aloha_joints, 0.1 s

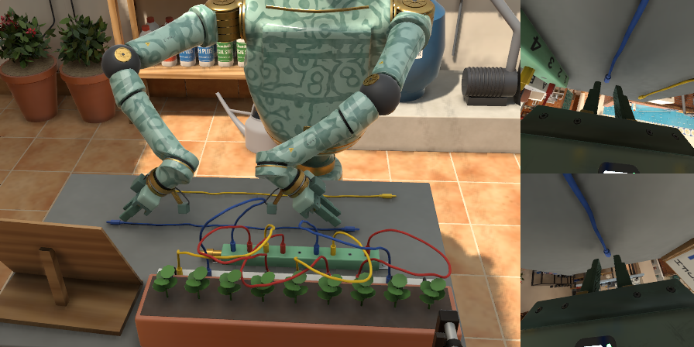R joints 92 49 -126 97 92 -111 6, 438 -455 41, -1 -72 -70, 100 0 -1, 24. L joints 86 -13 -121 63 135 -132 37, 430 58 44, -1 71 -70, -100 -1 1, 24. Torso joints 366. Base. Camera 1610 26 993, -81 -10 -57, -10 99 -3
[1.508, -0.222, -2.116, 1.102, 2.350, -2.301, 0.642, 0.22, 1.612, 0.863, -2.194, 1.694, 1.600, -1.941, 0.105, 0.22, 0.366, 0.000, 0.000, 0.000]

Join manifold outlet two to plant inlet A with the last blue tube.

[1.498, -0.189, -2.117, 1.135, 2.314, -2.276, 0.643, 0.22, 1.592, 0.880, -2.191, 1.676, 1.555, -1.905, 0.060, 0.22, 0.366, 0.000, 0.000, 0.000]
